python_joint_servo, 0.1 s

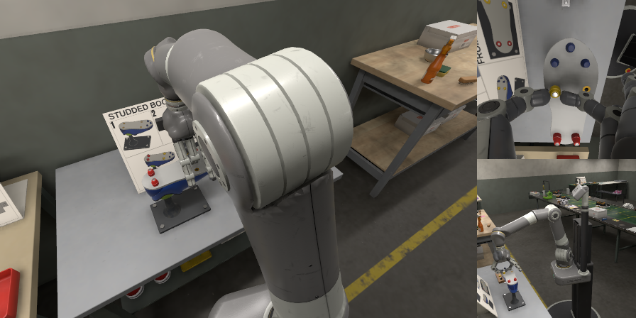R joints -52 14 -38 99 -15 83 154, 529 163 206, 0 0 -100, -97 -23 0, 13, tips 0 -21 157, 30 108 170, 0 15 158, -30 108 170. Torso joints 603. Base. Head -14 46. Camera 18 137 693, 68 -17 -72, -24 -97 0
arm.servo_j([-0.901, 0.237, -0.664, 1.728, -0.261, 1.457, 2.682])
arm.gripper.move(0.013)
arm.move_thumb(0.000, -0.021, 0.157)
arm.move_index(0.030, 0.108, 0.170)
arm.move_middle(0.000, 0.015, 0.158)
arm.move_ring(-0.030, 0.108, 0.170)
torso.move(0.603)
base.move(0.000, 0.000, 0.000)
head.move(-0.245, 0.800)

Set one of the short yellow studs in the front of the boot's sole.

arm.servo_j([-0.902, 0.232, -0.664, 1.718, -0.272, 1.474, 2.679])
arm.gripper.move(0.022)
arm.move_thumb(0.000, -0.025, 0.157)
arm.move_index(0.030, 0.115, 0.165)
arm.move_middle(0.000, 0.021, 0.159)
arm.move_ring(-0.030, 0.115, 0.165)
